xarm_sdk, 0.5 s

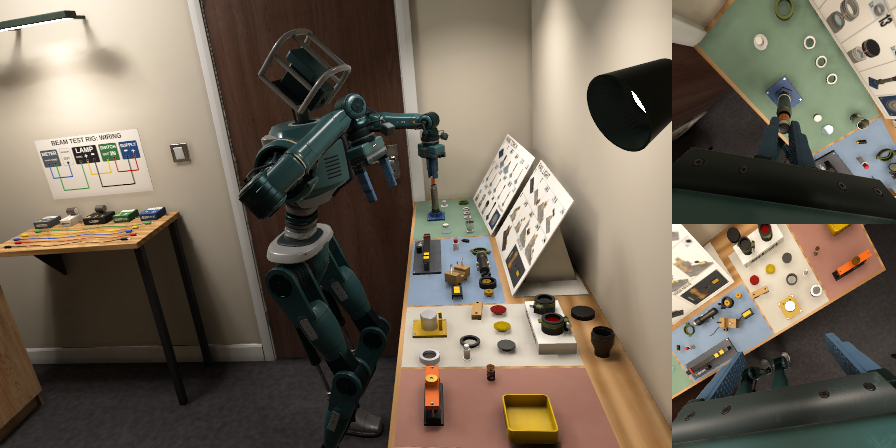R 355 -308 362, 28 -4 -96, -14 -99 0, 110. L 320 459 176, -1 0 -100, 75 -66 0, 15. Base. Camera 726 -1465 723, -38 86 -34, 93 35 -14
right.set_servo_cartesian([354.7, -308.2, 362.4, 179.8, -16.4, -7.9])
right.set_gripper_position(850)
left.set_servo_cartesian([319.6, 459.1, 176.1, -179.8, 0.2, 49.0])
left.set_gripper_position(116)
base.move(0.0, 0.0, 0.0)

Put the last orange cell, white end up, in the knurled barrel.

right.set_servo_cartesian([354.8, -308.2, 362.4, 179.8, -16.4, -7.9])
left.set_servo_cartesian([319.6, 459.2, 166.0, -179.8, 0.2, 49.0])
left.set_gripper_position(77)
base.move(-0.1, -0.1, 0.0)
